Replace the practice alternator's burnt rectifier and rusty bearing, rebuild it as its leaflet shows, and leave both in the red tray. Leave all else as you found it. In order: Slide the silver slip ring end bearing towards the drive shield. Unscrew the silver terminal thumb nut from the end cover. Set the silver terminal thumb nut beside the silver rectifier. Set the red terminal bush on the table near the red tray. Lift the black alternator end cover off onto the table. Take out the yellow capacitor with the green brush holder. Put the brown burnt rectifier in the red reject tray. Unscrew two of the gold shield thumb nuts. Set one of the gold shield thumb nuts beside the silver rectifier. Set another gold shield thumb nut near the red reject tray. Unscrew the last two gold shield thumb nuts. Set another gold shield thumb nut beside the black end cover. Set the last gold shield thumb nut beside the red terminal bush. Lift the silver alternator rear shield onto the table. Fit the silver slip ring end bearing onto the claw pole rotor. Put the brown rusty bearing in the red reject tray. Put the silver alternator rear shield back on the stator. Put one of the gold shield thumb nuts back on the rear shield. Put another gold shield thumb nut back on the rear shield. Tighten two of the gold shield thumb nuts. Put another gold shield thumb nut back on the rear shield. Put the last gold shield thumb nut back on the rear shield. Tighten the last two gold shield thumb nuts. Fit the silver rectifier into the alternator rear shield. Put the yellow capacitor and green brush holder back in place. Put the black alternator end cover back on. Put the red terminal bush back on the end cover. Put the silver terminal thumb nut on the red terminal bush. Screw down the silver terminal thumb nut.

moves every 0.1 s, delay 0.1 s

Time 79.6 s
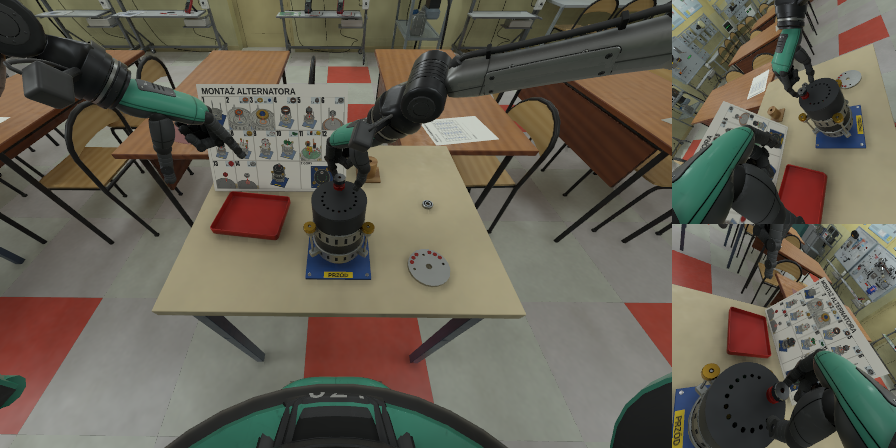C551 R504582340500600500425500566024t515522624i514577626m506543574r490540566l478540559e593506285 L445565333500600500417500444072t515512623i515394624m506456574r490460566l479460560e384560262 E500548

R500500488i502489499
R503500488i502488499
R508500491i501489499
R508500495i500492499
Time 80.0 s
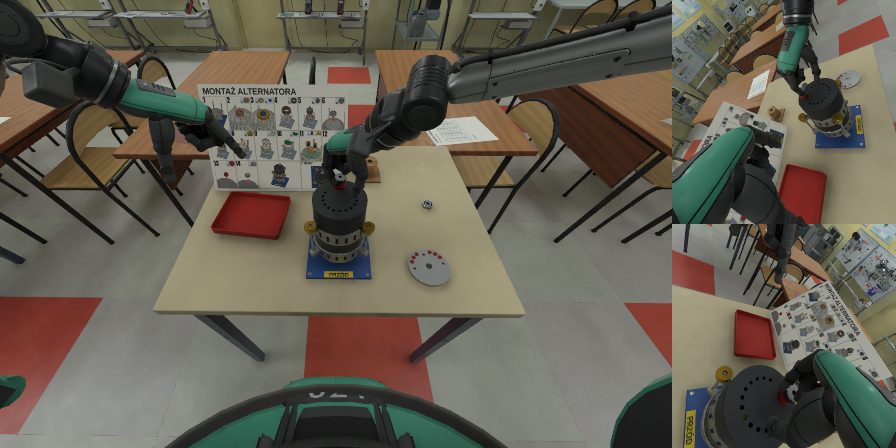C551 R504582336500600501424500565019t515522624i517569625m506543574r490540566l478540559e594504285 L445564333500600500417500444072t515512623i515394624m506456574r490460566l479460560e384560262 E500548

R495500494i499498500
R483500495i499504500
R486499516i499507501
R499499536
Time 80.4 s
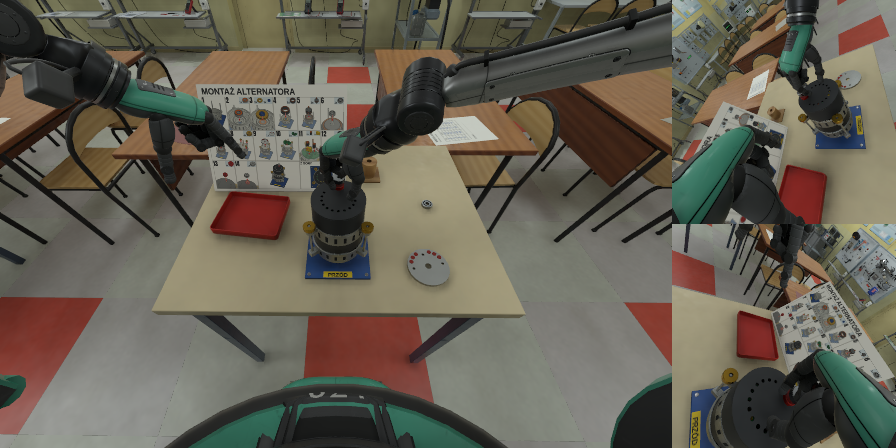C551 R501582334500600500424500565018t515522624i516567625m506543574r490540566l478540559e592503285 L445564333500600500417500444072t515512623i515394624m506456574r490460566l479460560e384560262 E500548

R514500524
R522500502i499501500
R514499492
R499499493e503502499
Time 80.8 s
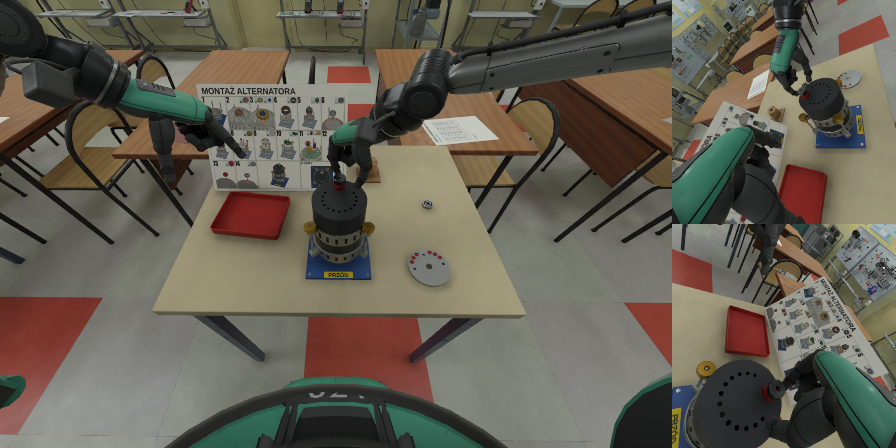C551 R506582342500600500424500565022t515522624i515574626m506543574r490540566l478540559e593506285 L445565333500600500417500444072t515512623i515394624m506456574r490460566l479460560e384560262 E500548

R492500493e497500502
R491500492i502494499e496499502
R494500491i502492499e498497500
R497500490i502490499e499499500
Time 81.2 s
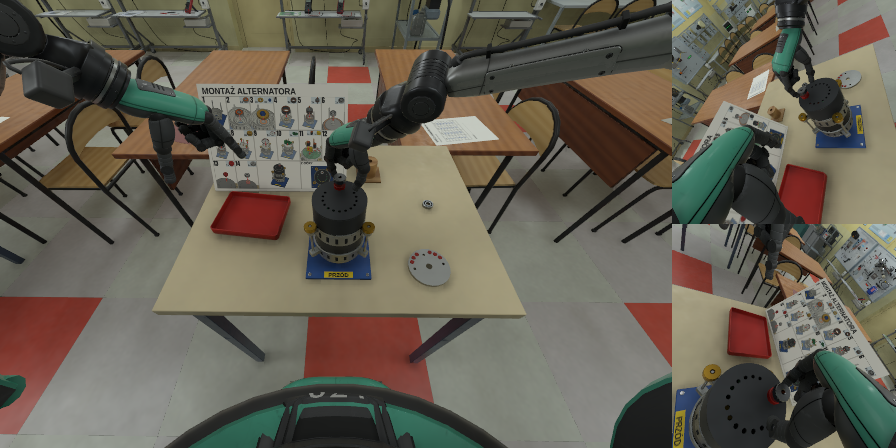C551 R504582340500600500424500565024t515522624i514578626m506543574r490540566l478540559e594506285 L445565333500600500417500444072t515512623i515394624m506456574r490460566l479460560e385560262 E500548

R500500489i501489499e501498498
R504500489i501488498
R508500493i500490498
R508500495
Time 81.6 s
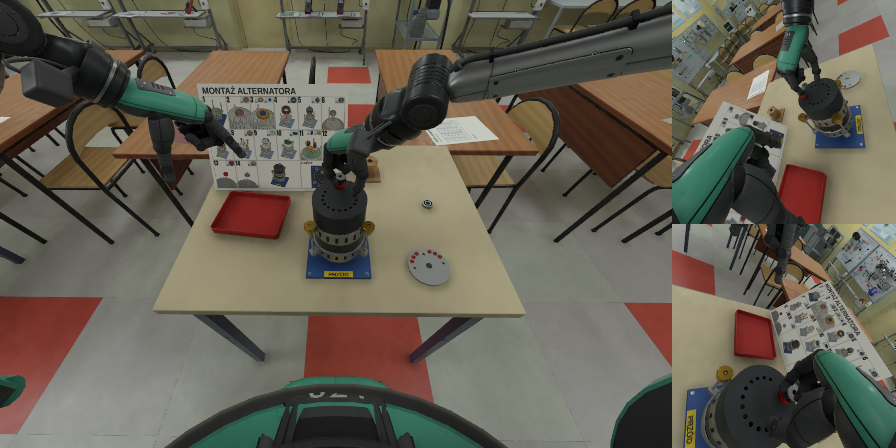C551 R504582336500600500424500565019t515522624i516568625m506543574r490540566l478540559e594504285 L445564333500600500417500444072t515512623i515394624m506456574r490460566l479460560e384560262 E500548

R496500494i499499500
R483500495i499503501
R486500513i499506501
R497499530
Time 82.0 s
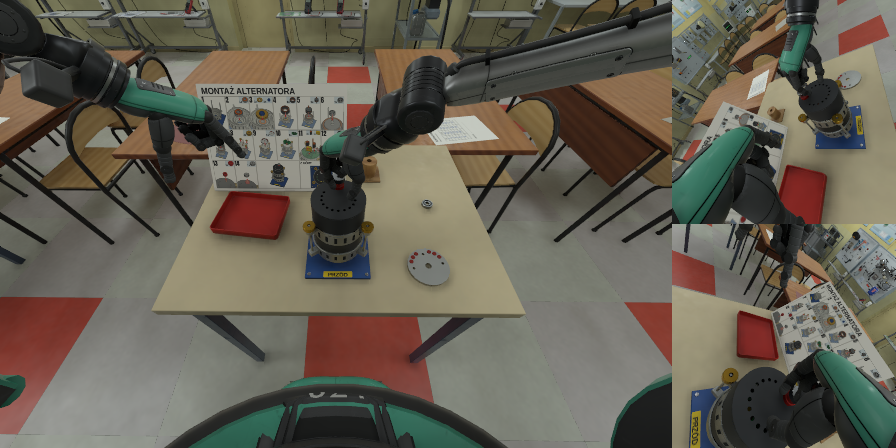C551 R501582334500600500424500565018t515522624i516567625m506543574r490540566l478540559e593503285 L445564333500600500417500444072t515512623i515394624m506456574r490460566l479460560e384560262 E500548

R503499525
hold
hold
hold
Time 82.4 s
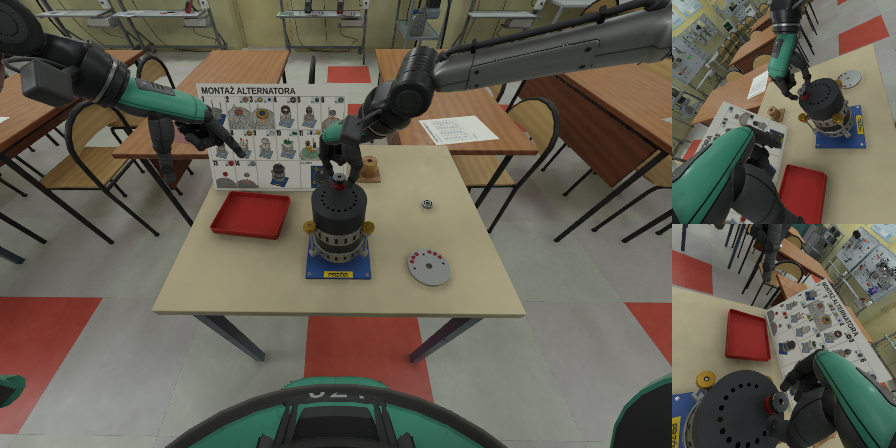C551 R501582342500600500424500565020t515522624i515571625m506543574r490540566l478540559e590505287 L445564333500600500417500444072t515512623i515394624m506456574r490460566l479460560e384560262 E500548

hold
hold
hold
hold
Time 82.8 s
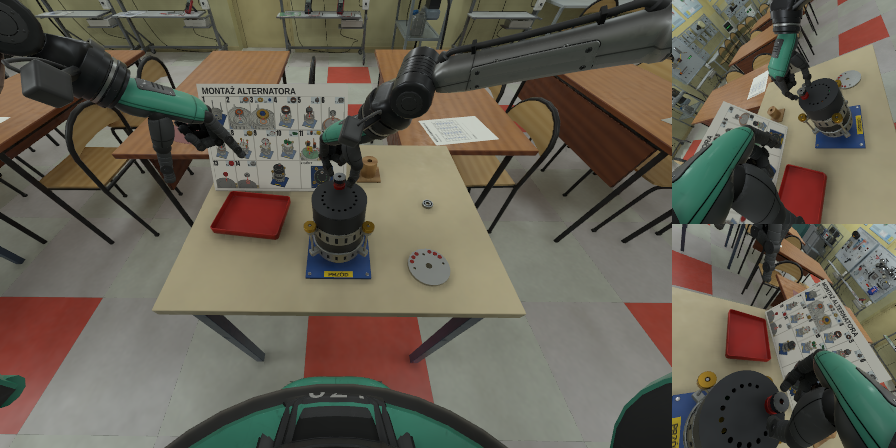C551 R502582342500600500424500565020t515522624i515571625m506543574r490540566l478540559e590505287 L445564333500600500417500444072t515512623i515394624m506456574r490460566l479460560e384560262 E500548

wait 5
R500500500
Rt500503500i500498500
Rt500505500i500496500
hold
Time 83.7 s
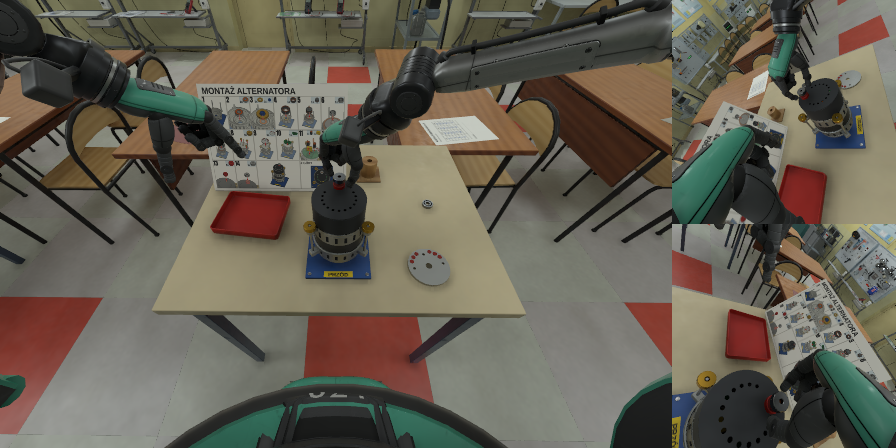C551 R502582342500600500424500565020t515522624i515571625m506543574r490540566l478540559e590505287 L445564333500600500417500444072t515512623i515394624m506456574r490460566l479460560e384560262 E500548

Rt500504500i500496500
Rt500503500i500496500
Rt500503500
Rt500503500i500501500
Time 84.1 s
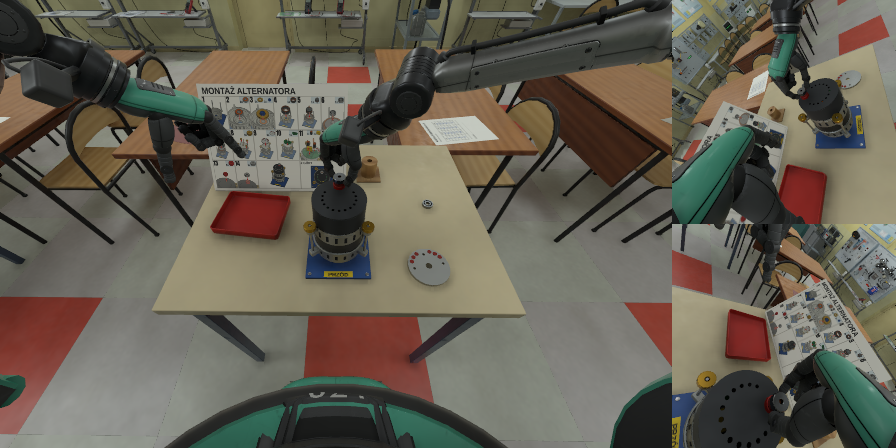C551 R502582342500600500424500565012t515528624i515567625m506543574r490540566l478540559e590505287 L445564333500600500417500444072t515512623i515394624m506456574r490460566l479460560e384560262 E500548

Rt500499500i499500500
Rt500505499i501493499m500500499
Rt501511497i502487497m500500497r500500497l500500497
Rt501514496i502485495l501500497
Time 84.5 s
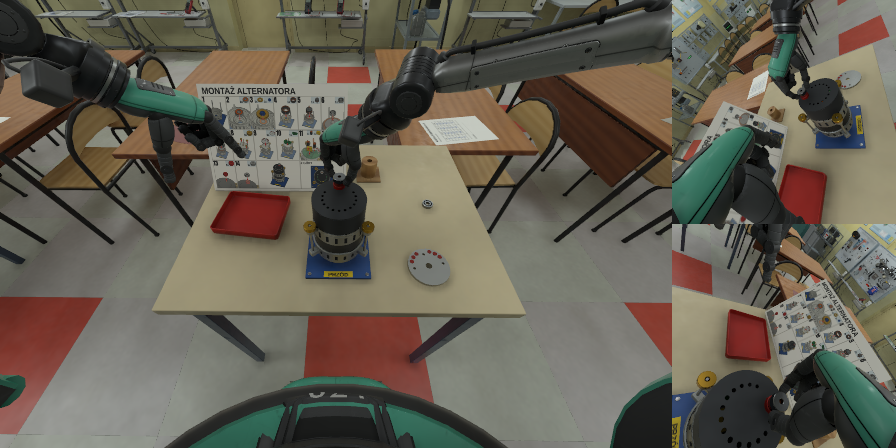C551 R501582342500600500424500565011t515528624i515566625m506543574r490540566l478540559e590505287 L445564333500600500417500444072t515512623i515394624m506456574r490460566l479460560e384560262 E500548

Rt501514496i502485495m500500497r500500497
R499499500500499500500m500500497r500500497l501501498
R499499500500495500500t501514496m500500497l501500498
R500499500500490500500t501515496m500500497r500500497l500500498
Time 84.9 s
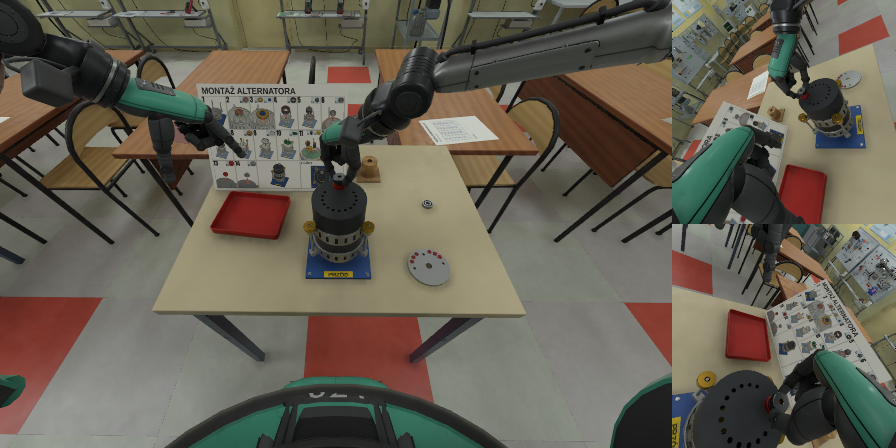C551 R501582342500600500424500565009t516530624i516564625m506543570r490540562l479540556e590505287 L445564333500600500417500444072t515512623i515394624m506456574r490460566l479460560e384560262 E500548

R500498500500487500500i502485496m500500497r500500497l500500498
R500498500500487500500t501516495m500500497l500500498
R500497500500487500500i502484495m500500497r500501498l500501498
R500497500499489500500m500500497r500501498l500501498
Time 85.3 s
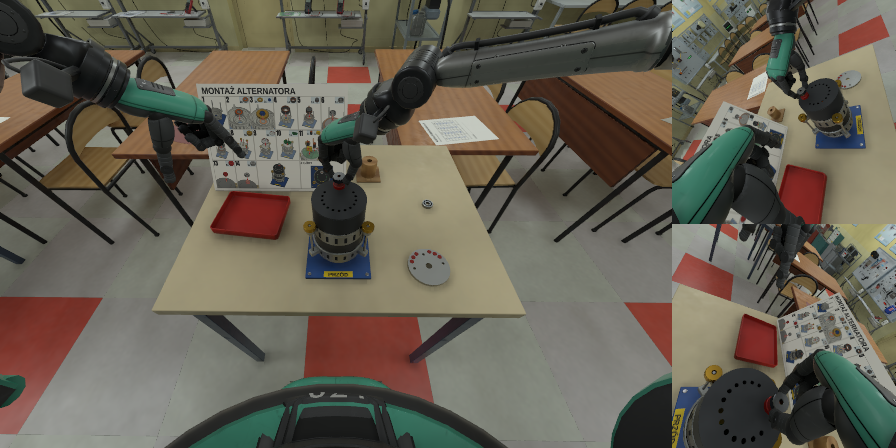C551 R501581342500600500414500551009t516530624i515564625m506544567r490540559l479540553e592510288 L445564333500600500417500444072t515512623i515394624m506456574r490460566l479460560e384560262 E500548

R500498500499494500500
hold
Rm500501499r499501499l500501499
hold
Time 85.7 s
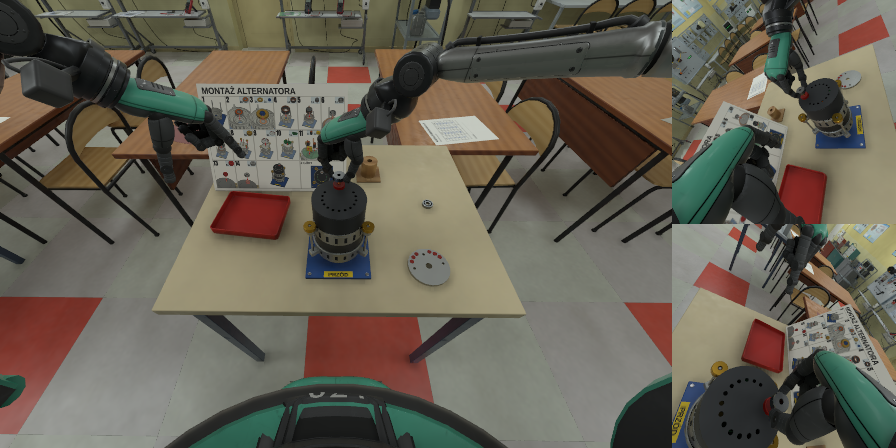C551 R501581342500600500409500541008t516530624i515564625m506544564r491541557l478541552e592513289 L445564333500600500417500444072t515512623i515394624m506456574r490460566l479460560e384560262 E500548

Rt500509497i501490497m500501499
Rt500508498i501492498r500502499
hold
hold
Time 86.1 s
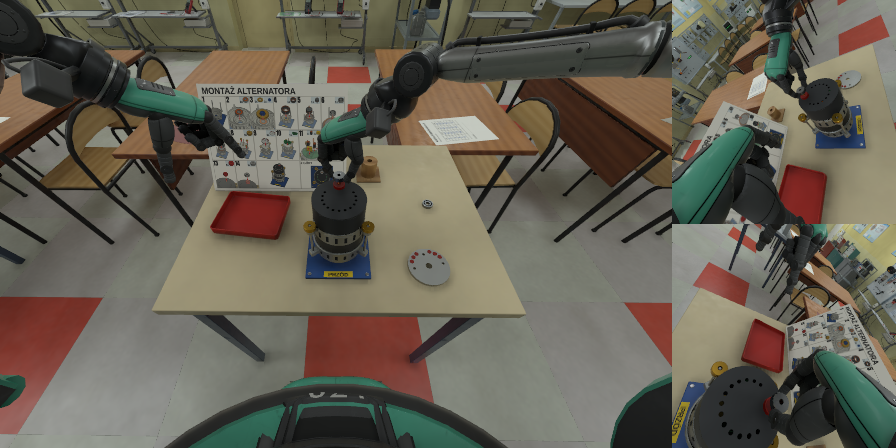C551 R501581342500600500409500542010t516530624i515564625m506545563r490543556l478542551e592513289 L445564333500600500417500444072t515512623i515394624m506456574r490460566l479460560e384560262 E500548

hold
R500498500
R500496500
R500493500
R500491500
R500490500
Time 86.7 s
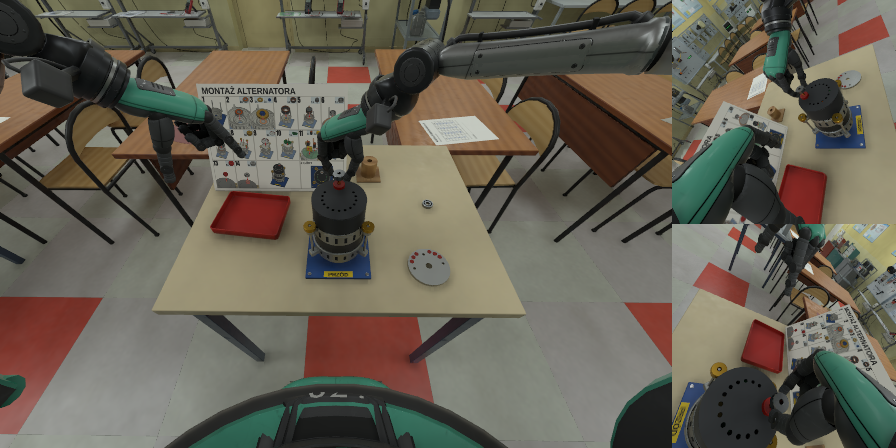C551 R501579342500600499409500542010t516529624i515564625m506545563r490543556l478542551e592512289 L445564333500600500417500444072t515512623i515394624m506456574r490460566l479460560e384560262 E500548

R500491499
R501494499
hold
R500499500
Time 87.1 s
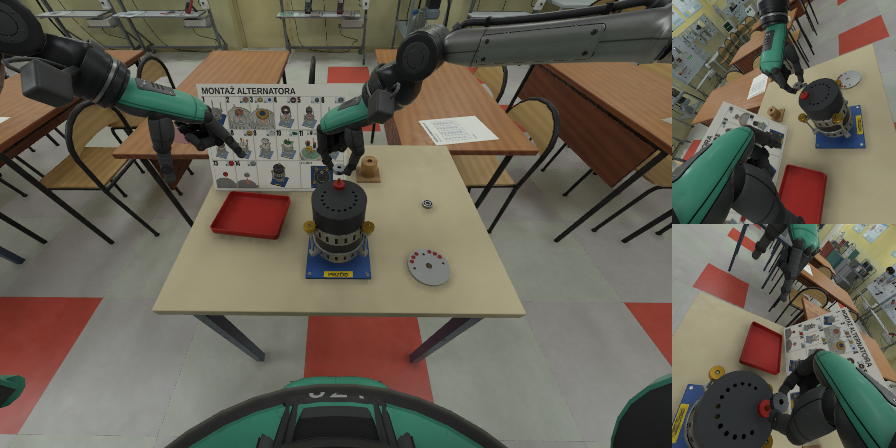C551 R501576342500600500409500542010t516529624i515564625m506545563r490543556l478542551e593511288 L445564333500600500417500444072t515512623i515394624m506456574r490460566l479460560e384560262 E500548

hold
hold
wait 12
R514500499500502500500e508493492 Lt500491502i500510502
R529500497501504500500e518489483 L502500500t500485502i500516502
